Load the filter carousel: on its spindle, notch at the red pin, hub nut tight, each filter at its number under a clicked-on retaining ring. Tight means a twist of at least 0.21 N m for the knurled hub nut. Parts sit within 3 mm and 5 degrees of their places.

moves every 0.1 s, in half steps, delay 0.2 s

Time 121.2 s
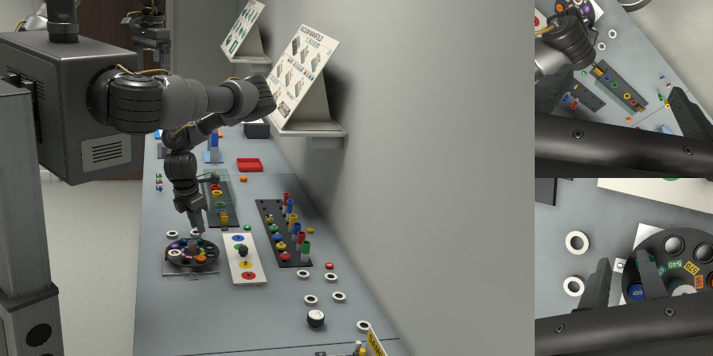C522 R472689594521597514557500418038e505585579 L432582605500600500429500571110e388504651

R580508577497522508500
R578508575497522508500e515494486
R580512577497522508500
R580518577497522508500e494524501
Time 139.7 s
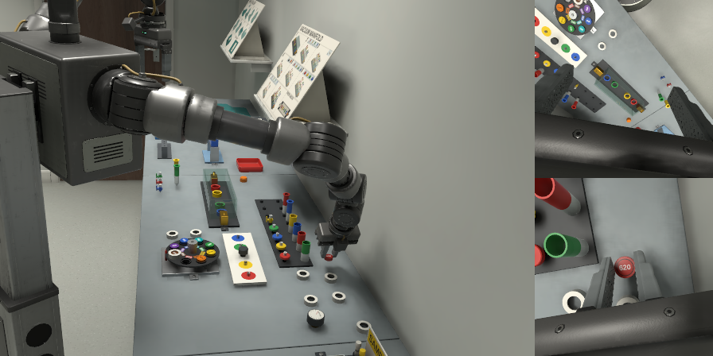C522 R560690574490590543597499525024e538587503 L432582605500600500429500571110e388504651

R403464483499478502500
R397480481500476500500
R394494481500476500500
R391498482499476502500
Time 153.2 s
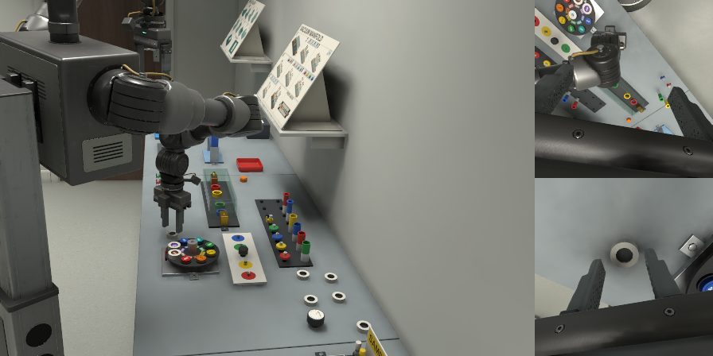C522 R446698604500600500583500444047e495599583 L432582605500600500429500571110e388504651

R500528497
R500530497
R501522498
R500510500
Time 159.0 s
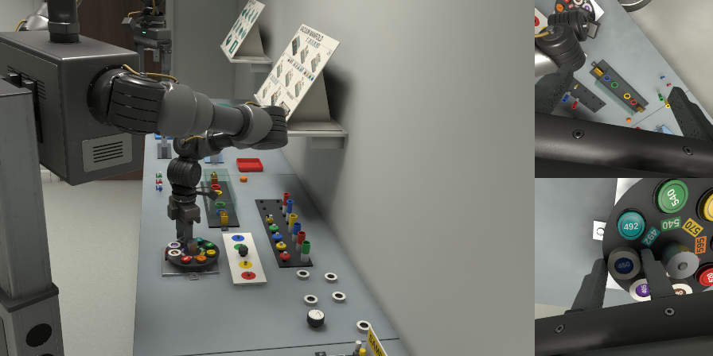C522 R458696581501600501555500417040e511601568 L432582605500600500429500571110e388504651

R507450498e508452509
R519432494
R547438487500502500507
R579462481499506502500
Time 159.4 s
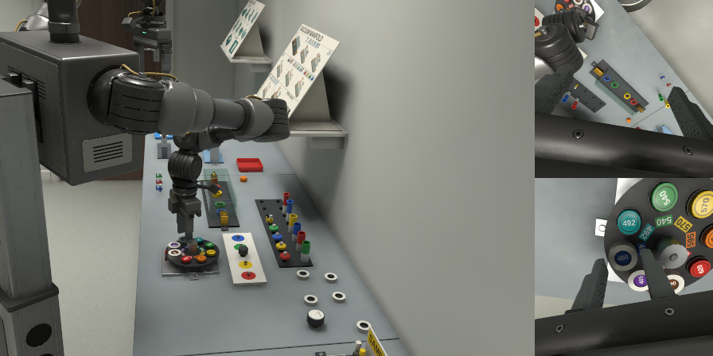C522 R460686580501600501555500417040e513593569 L432582605500600500429500571110e388504651

R602486473499508502500
R609496471500508500500
R609500471500508500500
R606500474500510500500
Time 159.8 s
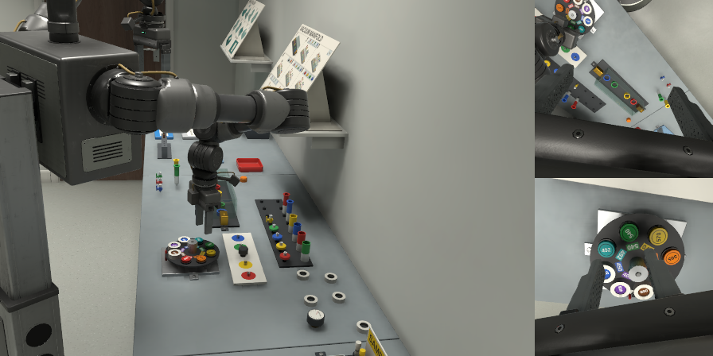C522 R475681577500600500552500415047e524587558 L432582605500600500429500571110e388504651

R605498473500510500500e542476399
R605498473501510498500
R606500474500510500500
R607500473500510500500
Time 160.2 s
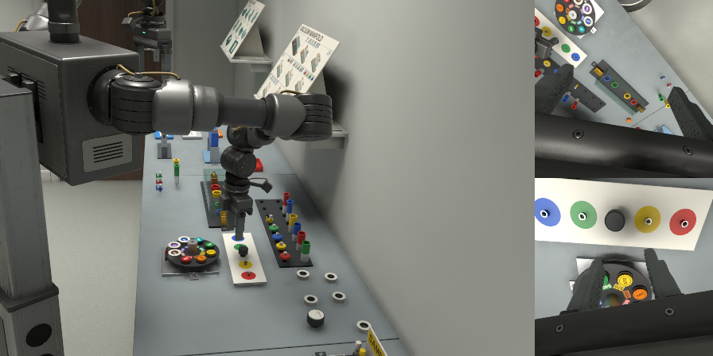C522 R497681571500600501546501411047e534583536 L432582605500600500429500571110e388504651

R607500473500508500500
R605502473498508499500
R603508475498510499500
R603520475501510498500e503500462
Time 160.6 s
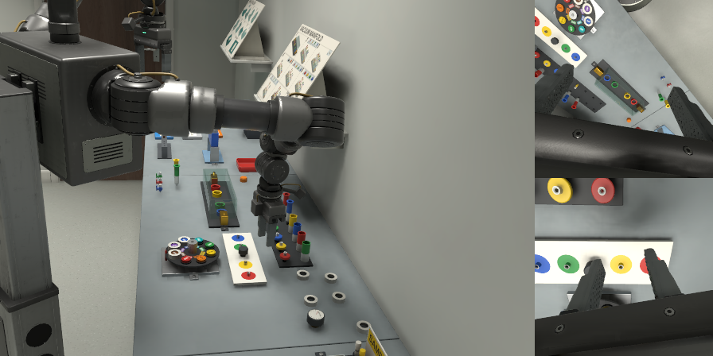C522 R521681565500600500540500408047e539580516 L432582604500600500429500571110e388504651

R592540476501510498500
R576562482501508498500
R550570487500506500500
R524560495
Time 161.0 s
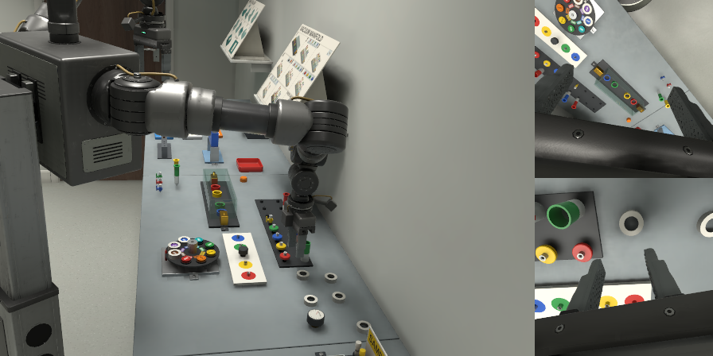C522 R539687560500600501534501406047e539581511 L432582605500600500429500571110e388504651

R507540500
R499518502
hold
hold
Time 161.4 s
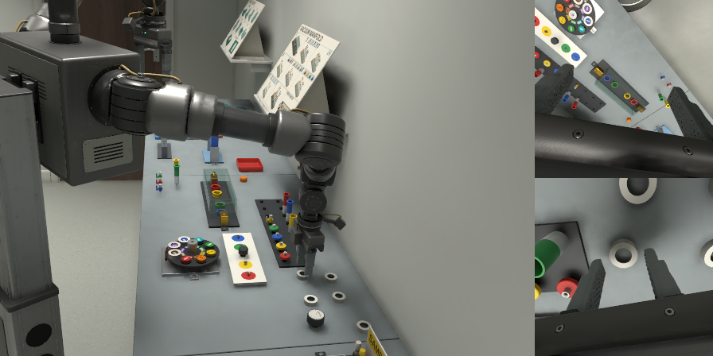C522 R544698559500600500532501405047e538589512 L432582605500600500429500571110e388504651

hold
R500514500
R500528500
R497530500
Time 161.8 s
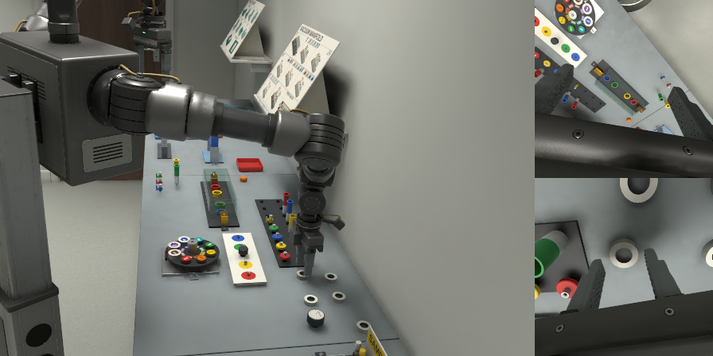C522 R543698559500600501532501405047e538589512 L432582605500600500429500571110e388504651

R499520502
R500510500
hold
hold
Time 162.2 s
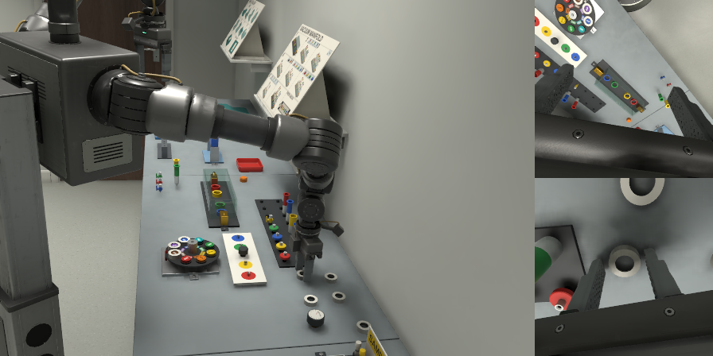C522 R543703559500600501532501405047e537592514 L432582605500600500429500571110e388504651

R500500500500500500460
R500500500500502500460
R500500500500500500460
R500500500500500500464
hold
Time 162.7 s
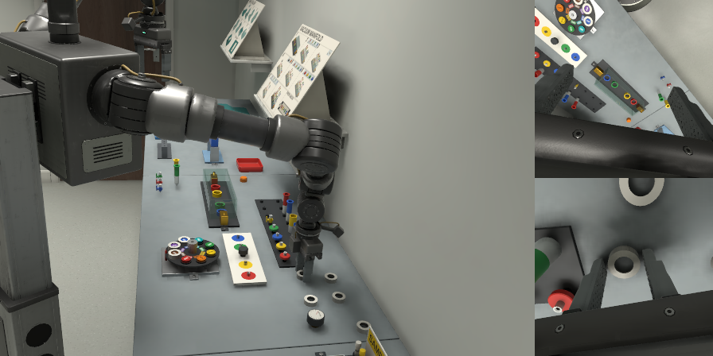C522 R543704559500600501532501405034e537592514 L432582605500600500429500571110e388504651

hold
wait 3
R497480500
R492458501
R471434509500502500500
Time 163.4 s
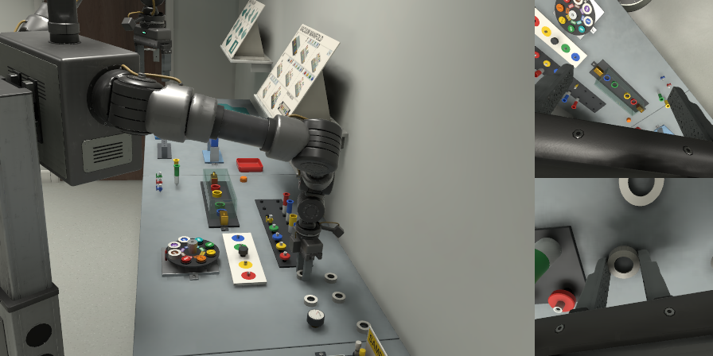C522 R543704559500600501532501405034e538592513 L432582605500600500429500571110e388504651

R448426516500504500500e506454495
R422436525500506500500e503464512
R407456528e499482532
R395478534499504502500e495500546
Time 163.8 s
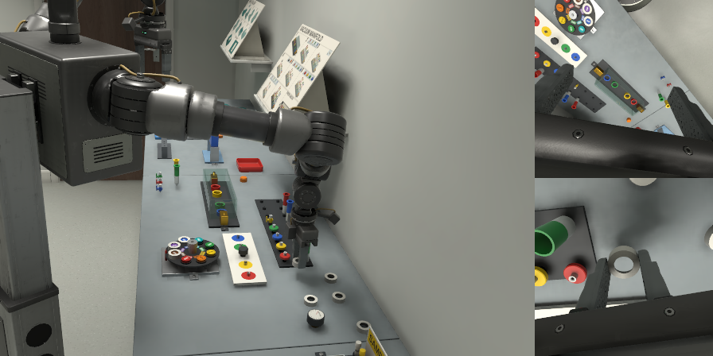C522 R536691561501600501530501405034e539584512 L432582604500600500429500571110e388504651

R392492535499506502500e492506561
R391500534499506502500
R391500534500504500500
R389500535500504500500
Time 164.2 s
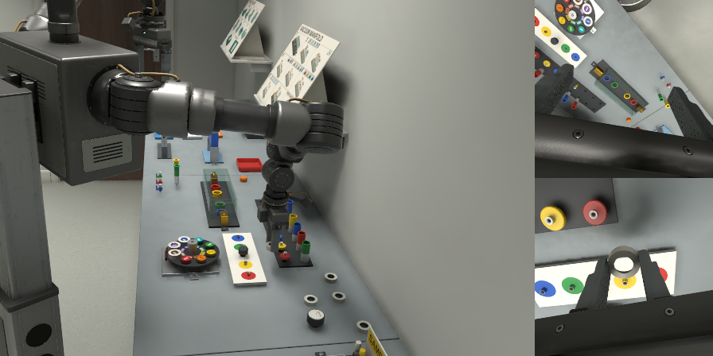C522 R518686567500600501527500404034e538584520 L432582605500600500429500571110e388504651

R391500534500506500500
R389500535500506500500
R391502534499506502500
R395506534499506502500e446520600
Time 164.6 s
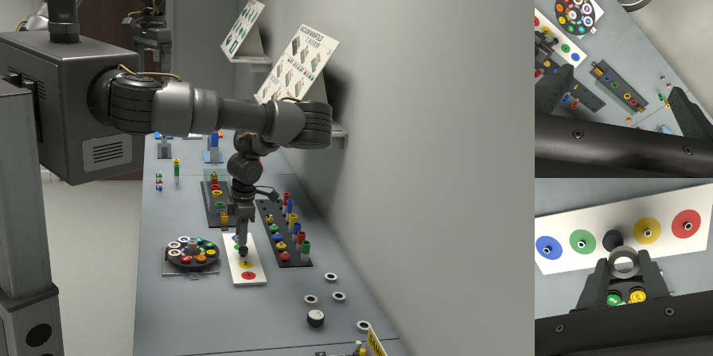C522 R496686574501600501524500403034e534588536 L432582605500600500429500571110e388504651

R402510532
R422518525500502500500
R449522515
R478514506
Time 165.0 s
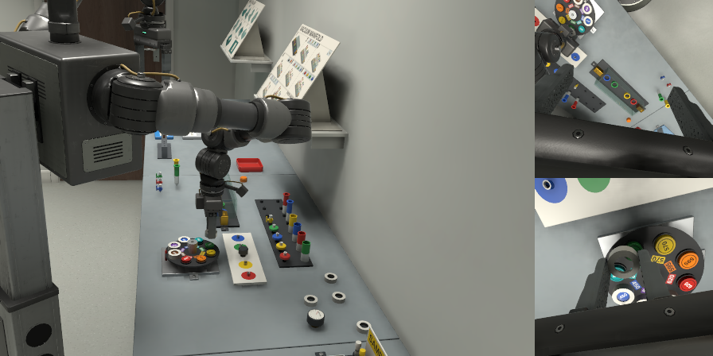C522 R472688582500600500520500402034e521594559 L432582605500600500429500571110e388504651

R493506500
hold
R500500500
hold
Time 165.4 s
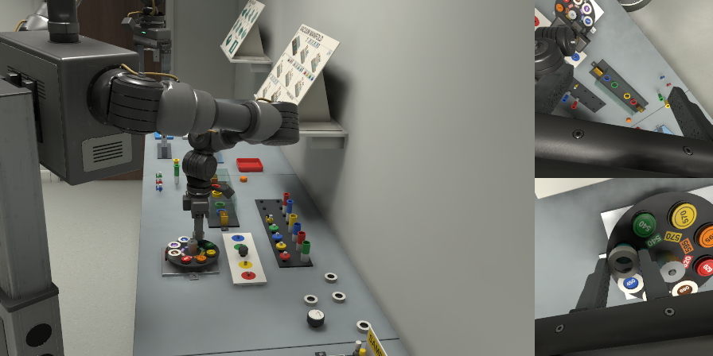C522 R468690583500600500520500402034e518596562 L432582605500600500429500571110e388504651

R502506501
R502518501
R501524498
R501520498
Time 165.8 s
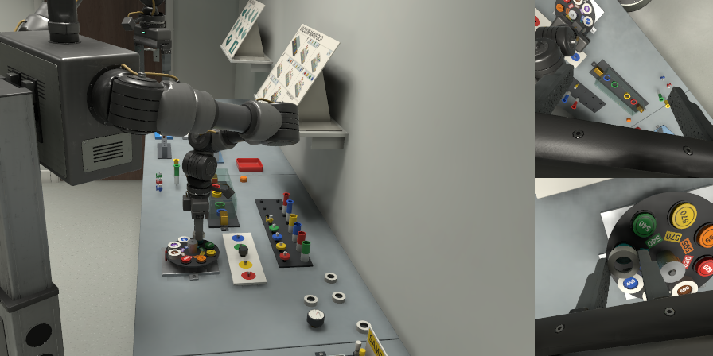C522 R468691583500600500520500402034e518597561 L432582605500600500429500571110e388504651

R500516500
R500516500
R500518500
R500524500
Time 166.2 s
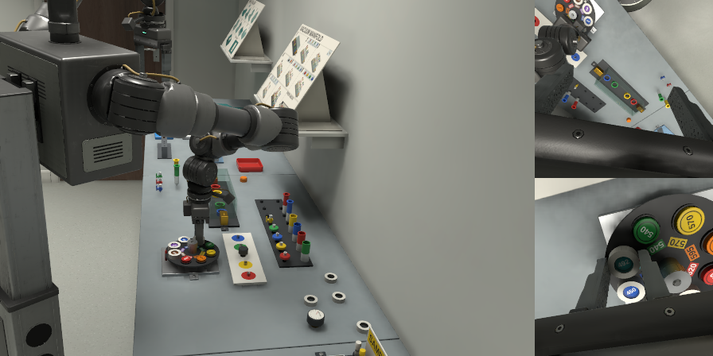C522 R468695583500600500520500402034e518600561 L432582605500600500429500571110e388504651

R500526500
R500526500
R500518500
R500504500
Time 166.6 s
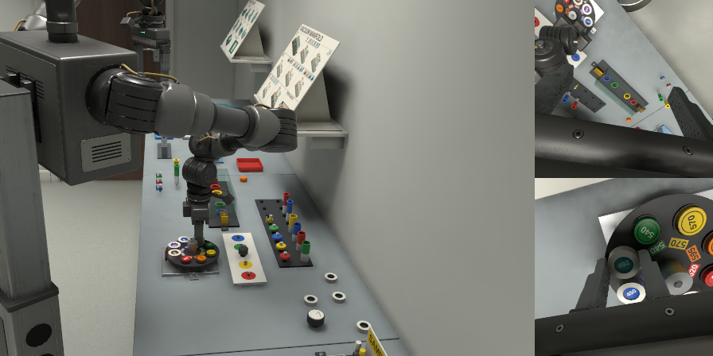C522 R468695583501600500520500402034e518600561 L432582604500600500429500571110e388504651

R500498500
hold
R500498500500500500504
hold
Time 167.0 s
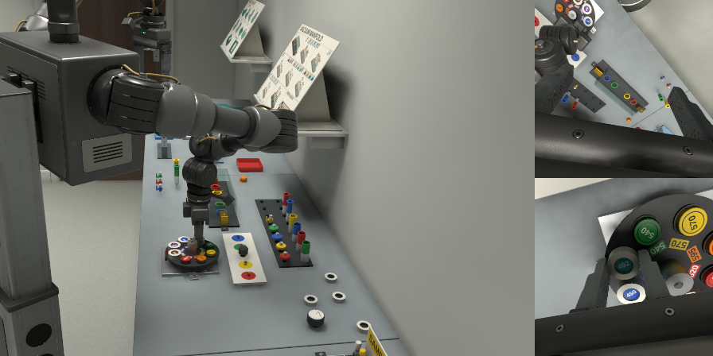C522 R468696583500600500520500402034e518600561 L432582605500600500429500571110e388504651

hold
hold
hold
hold
R500498500500500500510
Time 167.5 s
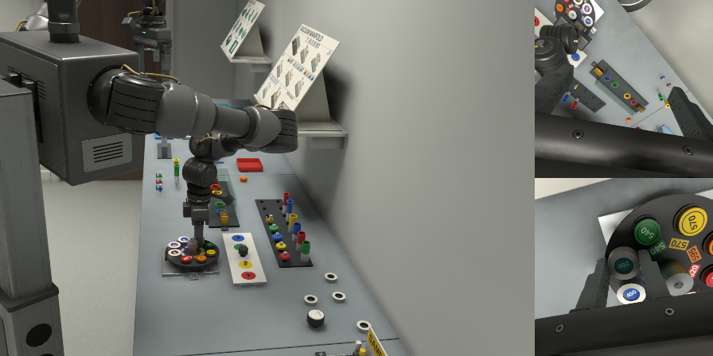C522 R468696583500600500520500402034e518600561 L432582605500600500429500571110e388504651

R500498500500500500506
R500496500
R500478500
R506458499500498500500
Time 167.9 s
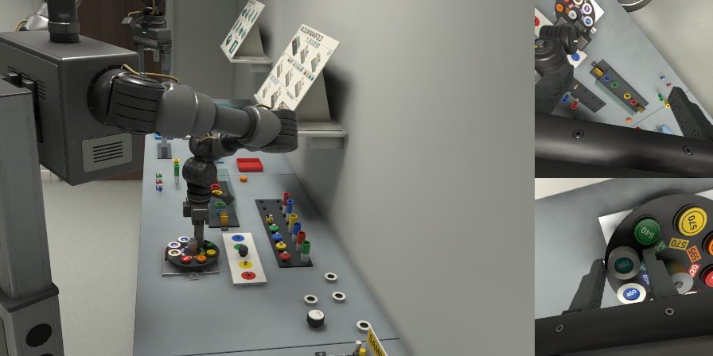C522 R468695583500600500520500402044e518600561 L432582605500600500429500571110e388504651

R532452491500486500500
R563462482500472500507e546450452
R595480473500466500500e558458421
R610498469500464500500e557472406
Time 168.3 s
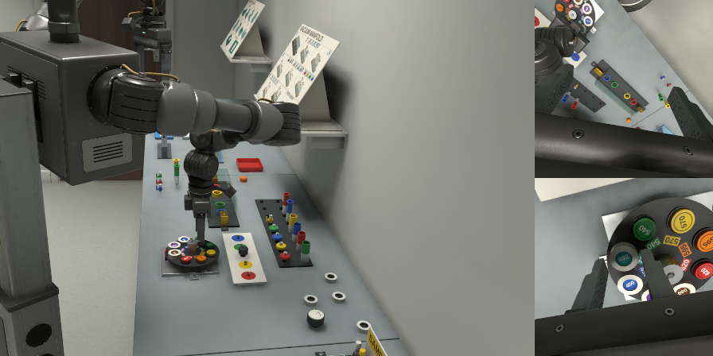C522 R470689582501600500523500403040e520595560 L432582605500600500429500571110e388504651

R618508468500464500500e551484398
R617510470500462500500e541482404
R617510467500462500500e533482408
R614510467500462500500e525484419
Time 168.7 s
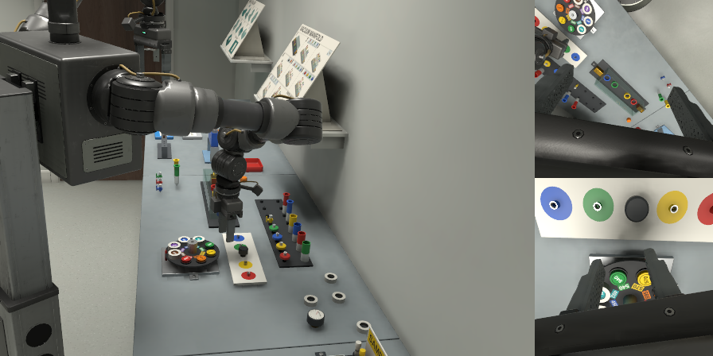C522 R494687576500600500549500413047e533587537 L432582605500600500429500571110e388504651

R614510470500462500500e518484431
R616510471501462498500
R617510470501464498500
R617510467500464500500
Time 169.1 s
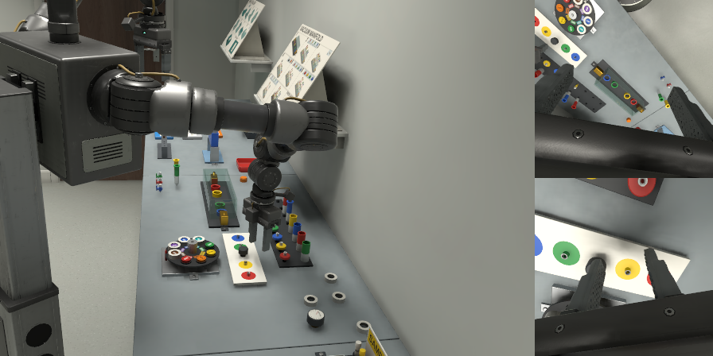C522 R518689570500600500570500429047e538584522 L432582605500600500429500571110e388504651

R615510468500462500500
R616510471501462498500e502504474
R614516470500462497500e500514487
R607522470500464497500
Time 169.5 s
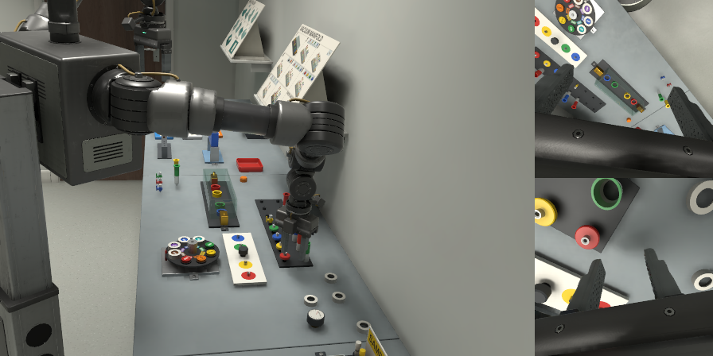C522 R542691563499600501586501449047e539583515 L432582605500600500429500571110e388504651

R580528479500476500500
R550528487
R522518497
R507506498500500497500
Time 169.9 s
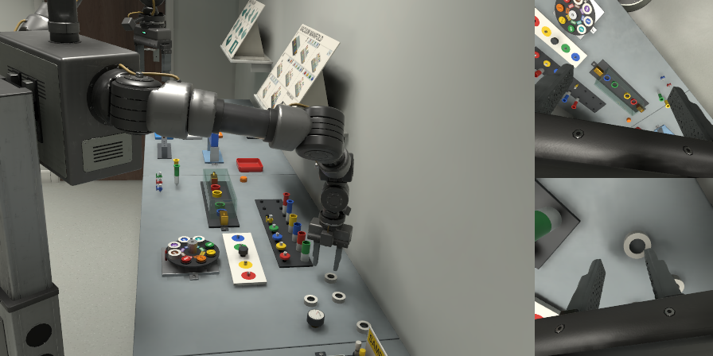C522 R560695558500600501594501467047e538586515 L432582605500600500429500571110e388504651

R500500500
hold
hold
R500516500
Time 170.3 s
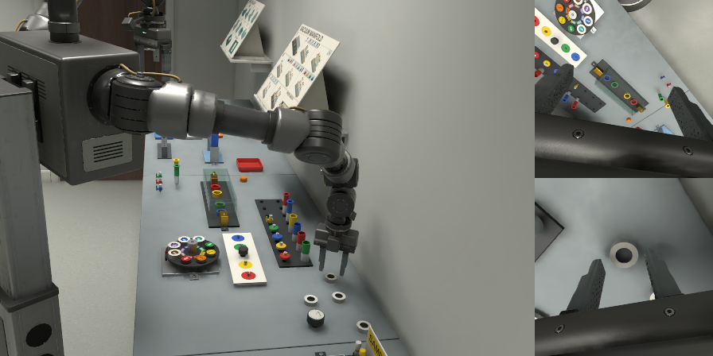C522 R563698558500600500595500468047e538588517 L432582605500600500429500571110e388504651

R500530500
R498530499
R498520499
R499510502
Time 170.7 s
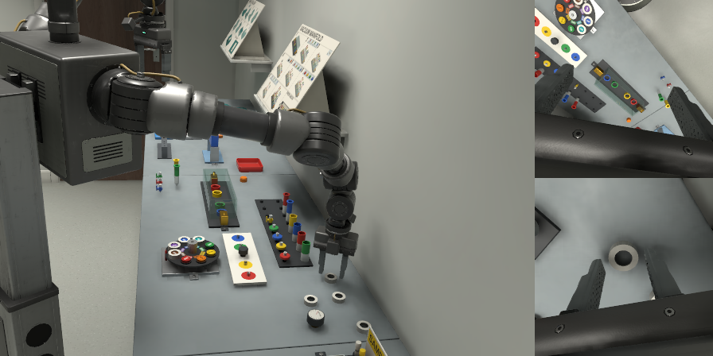C522 R563702557500600500595500468047e537591518 L432582605500600500429500571110e388504651

hold
R500500500
R501500498500502500460
R500500500500500500460
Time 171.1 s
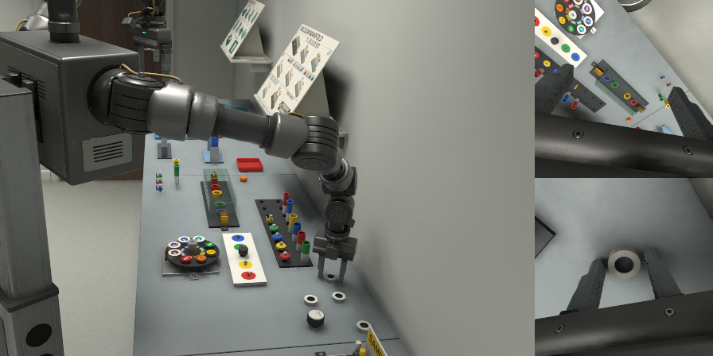C522 R563704558500600501595500468047e537592519 L432582605500600500429500571110e388504651

R500500500500500500460
R500500500500500500462
hold
hold
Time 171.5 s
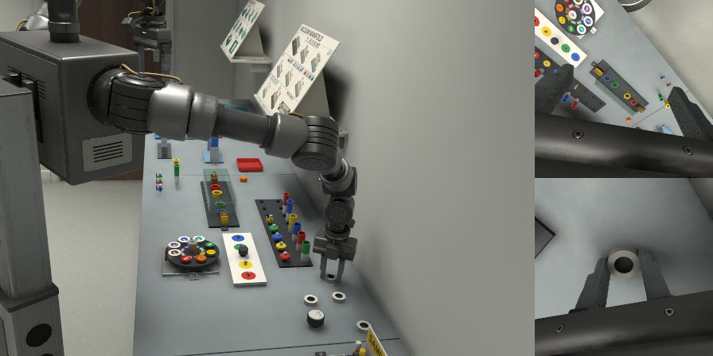C522 R563704557500600501595500468034e537592519 L432582605500600500429500571110e388504651

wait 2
R497480500
R492458501500498500500
R474434505500488500500
R450426510500476500500
R425436517500468500500
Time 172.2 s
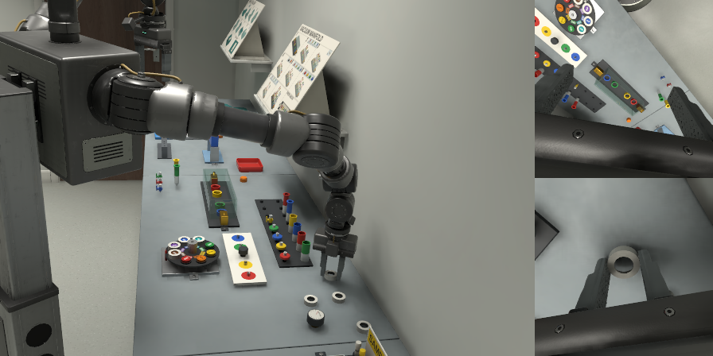C522 R562698558500600501595500469034e538587516 L432582605500600500429500571110e388504651

R405456521499466502500
R395478524499466502500e500492503
R391490526499468502500e499502512
R391498526500468500500
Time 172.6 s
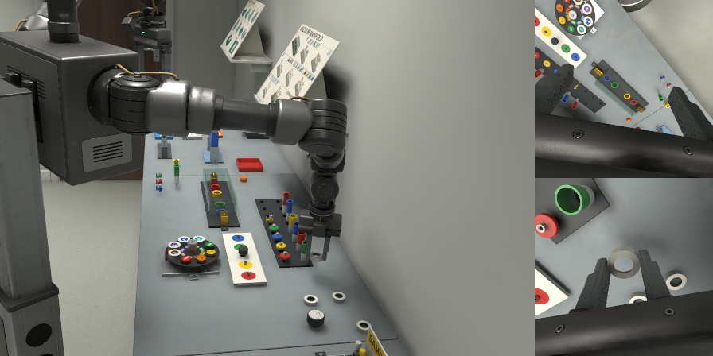C522 R549688560501600501599499487034e539580513 L432582604500600500429500571110e388504651

R391500526500468500500
R389500525500468500500
R391500524499468502500
R389500525499468502500
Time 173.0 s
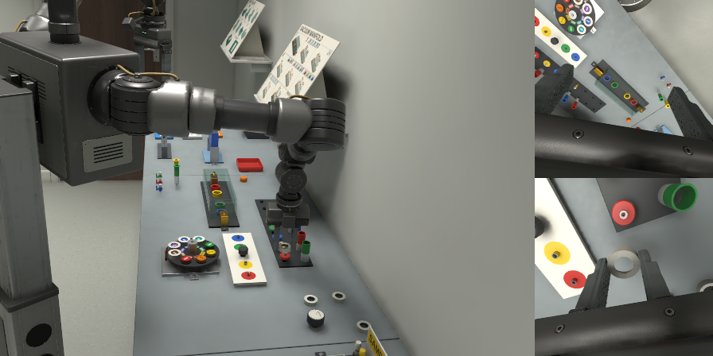C522 R527686566501600501599499510034e539581517 L432582605500600500429500571110e388504651

R392500525499468502500
R392502525500468500500
R394502526500468500500e469514589
R392506525500468500500e463516594
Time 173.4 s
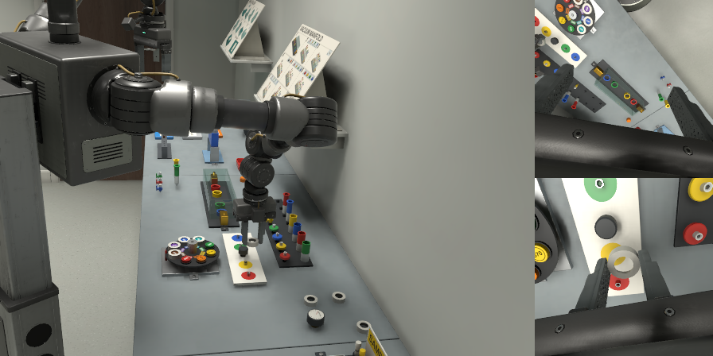C522 R504686571500600500595499532034e536584531 L432582605500600500429500571110e388504651

R399510522500470500500e455522591
R423518517499480502500e463526567
R452520512
R479514505
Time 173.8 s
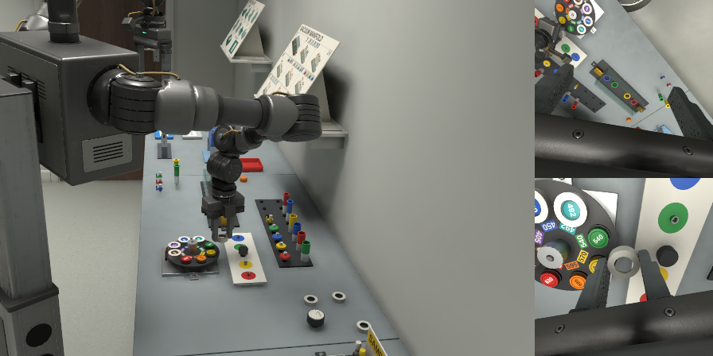C522 R481688576501600501584499554034e526589552 L432582605500600500429500571110e388504651

R494506501
hold
hold
hold
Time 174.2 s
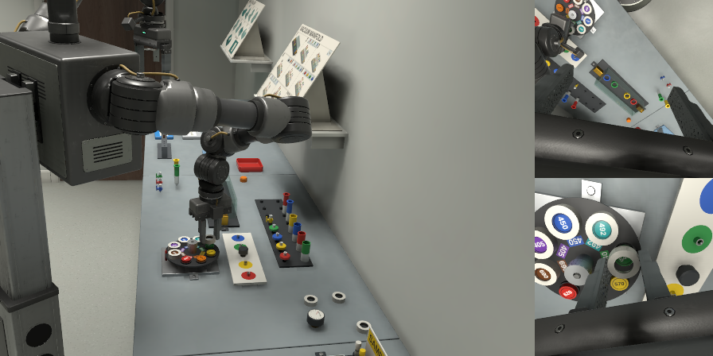C522 R476690577500600500583500556034e524591555 L432582605500600500429500571110e388504651

R501512498
R502524497
R502526497
R501520498
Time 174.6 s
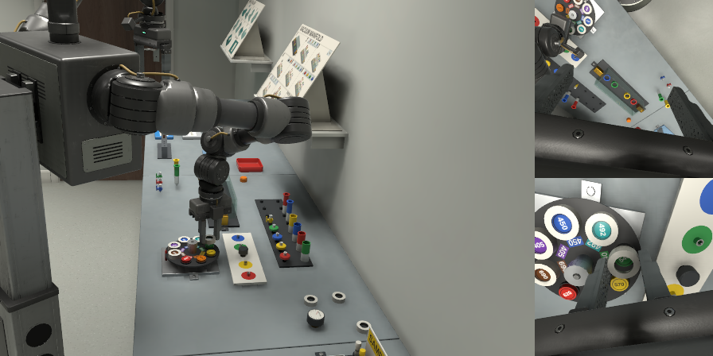C522 R476691577500600500583500556034e525592554 L432582605500600500429500571110e388504651

R500516500
R500516500501500498500
R500522500
R500526500
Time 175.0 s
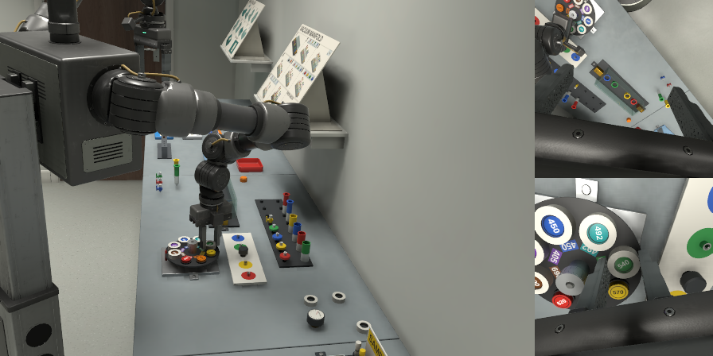C522 R477695577500600500583500556034e524595554 L432582604500600500429500571110e388504651

hold
hold
R501510498
R501500498
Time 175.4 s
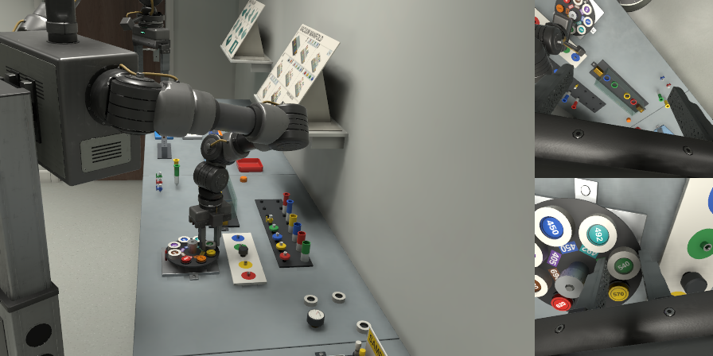C522 R477696577501600501583499555034e524596554 L432582604500600500429500571110e388504651

R501498498
hold
hold
hold
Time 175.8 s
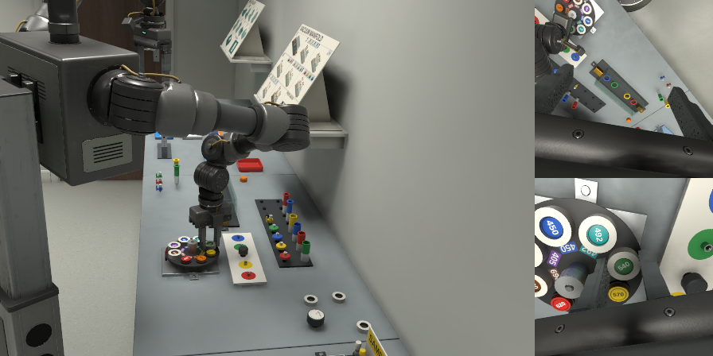C522 R477696577500600501583499556034e524596553 L432582605500600500429500571110e388504651

hold
R501498498500500500510
R501498498500500500506
hold
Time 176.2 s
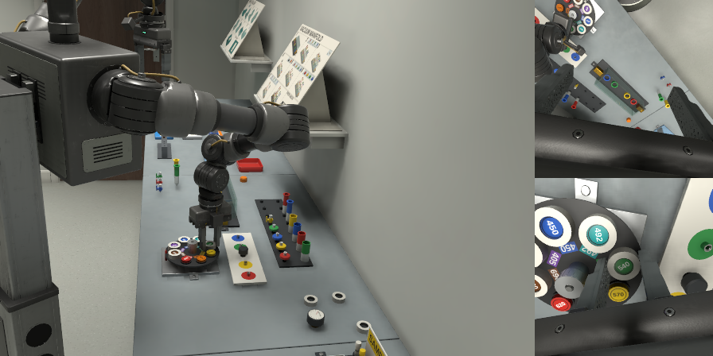C522 R477696577500600501583499556035e524596553 L432582605500600500429500571110e388504651

hold
R499486502
R499466502
R515454494500502500500
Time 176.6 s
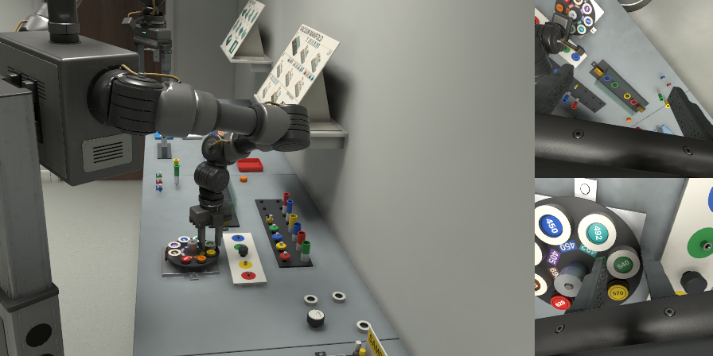C522 R477695577500600501583499556040e524595553 L432582605500600500429500571110e388504651

R544456478500506500500
R575470463499508502507
R599488454500510500500e548470398
R608504448500510500500e541480391
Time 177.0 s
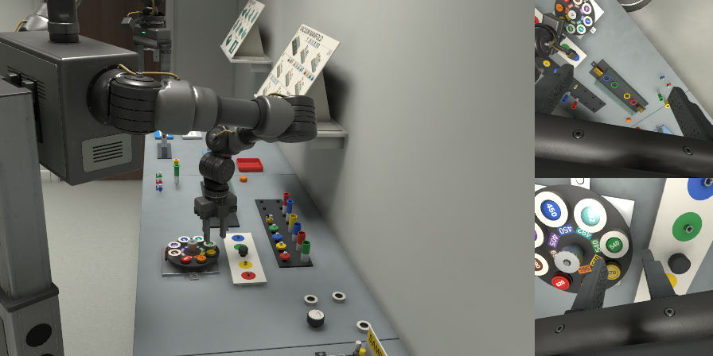C522 R482687574500600501585499553040e528589550 L432582605500600500429500571110e388504651

R611510448500510500500e534486386
R610512449500508500500e526488390
R608510451500508500500
R608510448500510500500
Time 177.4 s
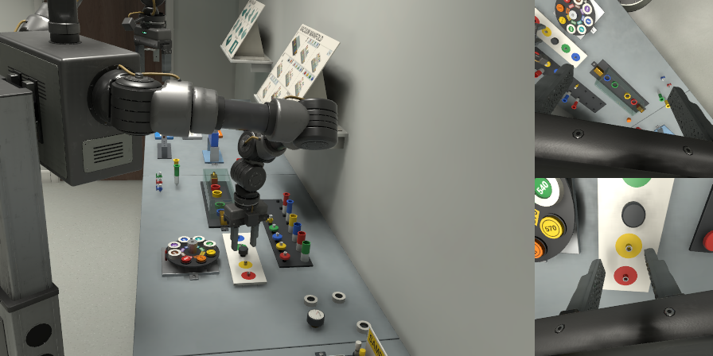C522 R507688563500600501588500547047e538584523 L432582605500600500429500571110e388504651

R608510448500510500500
R609510446498510499500
R608510451500508500500
R608510451501508498500e496510445
